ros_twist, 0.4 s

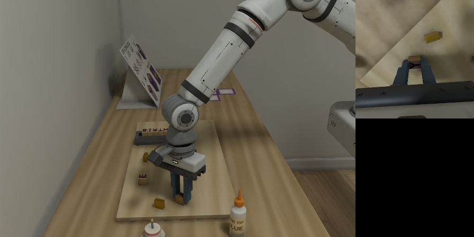R 647 207 39, 0 0 -100, 81 -59 0, 23. Base. Camera 644 884 543, 1 -92 -40, -100 0 -2

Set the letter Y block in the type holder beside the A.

twist: {linear: {x: 0.001, y: -0.017, z: 0.067}, angular: {x: 0.00, y: 0.00, z: -0.02}}
gripper: {position: 0.013}
cmd_vel: {linear: {x: 0.000, y: 0.000}, angular: {z: 0.000}}
